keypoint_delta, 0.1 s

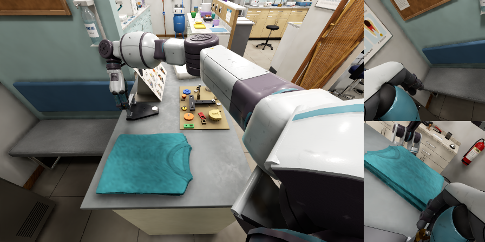R -295 455 577, 1 100 0, 10 0 -99, 20, tips 21 38 154, 34 77 155, 9 79 154. L -561 100 206, 0 100 0, 73 1 -68, 119, tips 22 14 152, 30 -130 154, 6 -130 154. Base. Head -47 45. Camera 567, 0 71 70, 100 0 0

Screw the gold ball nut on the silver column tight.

R500500500502501485499500516t501508498i500498499m500497499 L500500500 B500500500
